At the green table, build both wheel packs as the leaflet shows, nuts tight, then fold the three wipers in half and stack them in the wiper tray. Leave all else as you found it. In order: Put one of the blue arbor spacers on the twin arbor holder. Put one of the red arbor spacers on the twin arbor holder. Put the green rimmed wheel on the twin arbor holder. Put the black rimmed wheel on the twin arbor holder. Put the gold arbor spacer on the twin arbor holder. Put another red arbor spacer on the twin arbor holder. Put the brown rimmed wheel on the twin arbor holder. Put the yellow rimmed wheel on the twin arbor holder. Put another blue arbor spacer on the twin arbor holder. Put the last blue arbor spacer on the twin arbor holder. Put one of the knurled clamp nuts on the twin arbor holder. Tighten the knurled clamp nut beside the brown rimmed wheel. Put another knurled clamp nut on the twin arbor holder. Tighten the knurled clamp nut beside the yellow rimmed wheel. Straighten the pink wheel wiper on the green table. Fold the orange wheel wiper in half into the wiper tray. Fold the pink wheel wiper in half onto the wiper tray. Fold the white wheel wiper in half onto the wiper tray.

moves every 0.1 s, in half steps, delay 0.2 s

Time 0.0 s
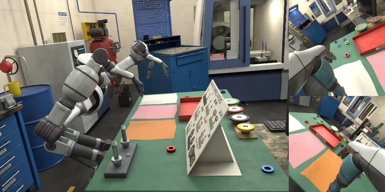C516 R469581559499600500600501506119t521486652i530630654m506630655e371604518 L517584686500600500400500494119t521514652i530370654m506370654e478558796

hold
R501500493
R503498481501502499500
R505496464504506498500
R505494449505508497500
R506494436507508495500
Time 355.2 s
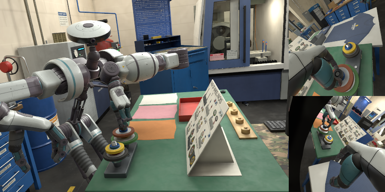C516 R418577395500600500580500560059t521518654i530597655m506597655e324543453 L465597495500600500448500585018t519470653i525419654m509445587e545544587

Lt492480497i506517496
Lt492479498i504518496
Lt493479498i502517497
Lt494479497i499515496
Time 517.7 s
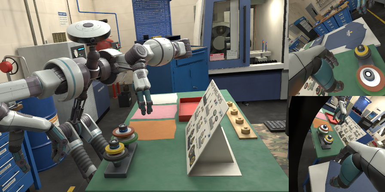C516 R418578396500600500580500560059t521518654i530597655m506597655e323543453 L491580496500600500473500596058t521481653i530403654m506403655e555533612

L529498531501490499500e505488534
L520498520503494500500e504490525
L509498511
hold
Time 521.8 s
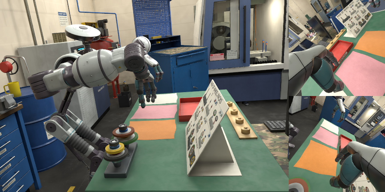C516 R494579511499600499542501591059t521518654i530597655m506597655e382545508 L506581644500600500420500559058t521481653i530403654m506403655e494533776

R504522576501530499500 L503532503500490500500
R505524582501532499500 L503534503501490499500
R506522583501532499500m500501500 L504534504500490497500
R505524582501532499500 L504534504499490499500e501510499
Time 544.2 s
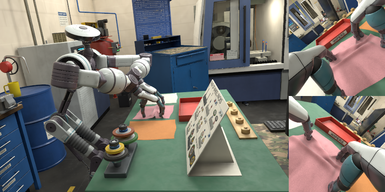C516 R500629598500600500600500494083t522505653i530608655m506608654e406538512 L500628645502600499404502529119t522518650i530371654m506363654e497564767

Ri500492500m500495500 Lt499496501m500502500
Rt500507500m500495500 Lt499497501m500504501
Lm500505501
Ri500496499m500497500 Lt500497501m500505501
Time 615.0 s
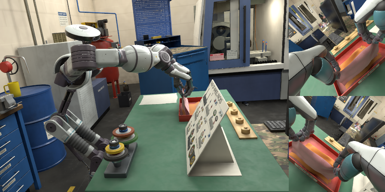C516 R549598586500600500600500498000t522551650i530569653m506568652e428522523 L556597633501600500406501535000t522448650i530429653m506430652e501549755

hold
hold
hold
hold
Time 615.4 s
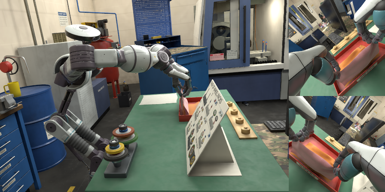C516 R547598586500600500600500498000t522551650i530569653m506568652e427522522 L554597633501600500406501535000t522448650i530429653m506430652e501549755

hold
hold
hold
R500504500 L500504500
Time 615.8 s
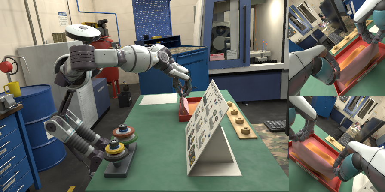C516 R547598586500600500600500498000t522551650i530569653m506568652e427522522 L554597633500600500406500535000t522448650i530429653m506430652e501549755

R500508500 L503508500
R503514500 L504512498
R508516500 L507516498
R513516498 L511518499
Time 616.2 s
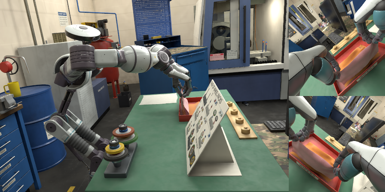C516 R547598586500600500600500498000t522551650i530569653m506568652e427522522 L554598633500600500406500535000t522448650i530429653m506430652e501550755

R518514498 L517516499e501502496
R522510496 L521510497
R524508497 L524506494
R524506497 L524508494
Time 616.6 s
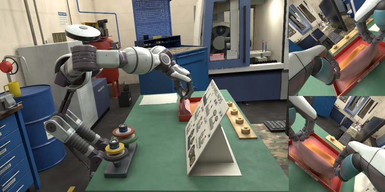C516 R550602586500600500600500498000t522551650i530569653m506568652e429523523 L557601633500600500406500535000t522448650i530429653m506430652e501551755

R525508496 L524508497
R525508496 L524508497
R524510497 L524508497
R522510496 L524510497
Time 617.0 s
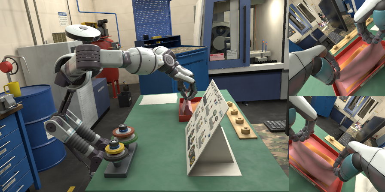C516 R555603585500600500600500498000t522551650i530569653m506568652e433523525 L562602632500600500406500535000t522448650i530429653m506430652e501552752

R522510496 L524510497
R522510496 L522510496
R522512496499500499500 L522512496e501500490
R522512496 L522512496
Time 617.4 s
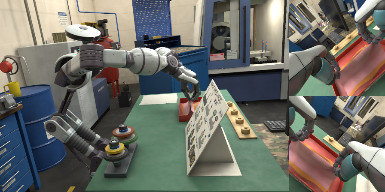C516 R560605584500600501600500498000t522551650i530569653m506568652e437523528 L567604631500600500406500535000t522448650i530429653m506430652e502554750

R523512499 L522512496
R521514497 L521514497
R521514497 L521516497
R521514495 L521516497
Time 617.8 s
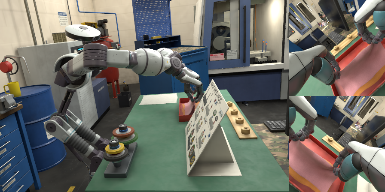C516 R564608583500600500600500498000t522551650i530569653m506568652e441523530 L571607630500600500406500535000t522448650i530429653m506430652e502554747

R521514497 L520516496
R521516497 L520514496
R518516498 L520516496
R517518496 L518518498
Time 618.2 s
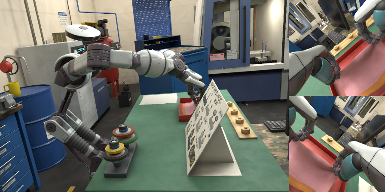C516 R569611583500600500600500498000t522551650i530569653m506568652e444524532 L576610630500600500406500535000t522448650i530429653m506430652e502556745

R517520496 L517520499
R517520499e513514506 L515520498
R515520498e510516504 L514522496
R510520498 L511520497
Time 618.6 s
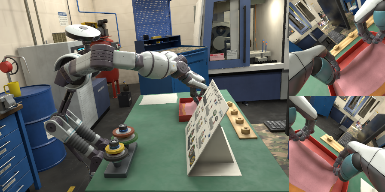C516 R572615582500600500600500498000t522551650i530569653m506568652e448525534 L580614629500600500406500535000t522448650i530429653m506430652e502559743

R507520498 L508518500
R506514500 L504514501
R504510498 L503510500
Lt501493498
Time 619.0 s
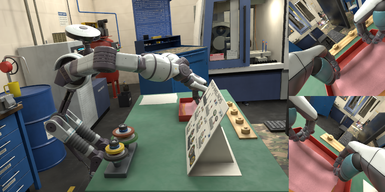C516 R575619582500600500600500498000t522551650i530569653m506568652e450528535 L582618629500600500406500535000t522448650i530429653m506430652e502561741

R500502500
L500500500i499508498
hold
Lt501492497m500502500
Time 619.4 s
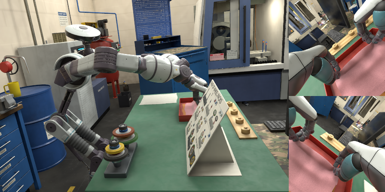C516 R575620582500600500600500498000t522551650i530569653m506568652e450529536 L583619629500600500406500535000t522448651i530429654m506430652e502562740

Li500508497
R503500500 L503500500t501491497
R506500500 L506500500m500502499
R510500498 L508500500e501492496
R511500497 L510500498i500509497
R510500498t500506498i500494498m500500501 L510498498t501493498i500507498m500501500
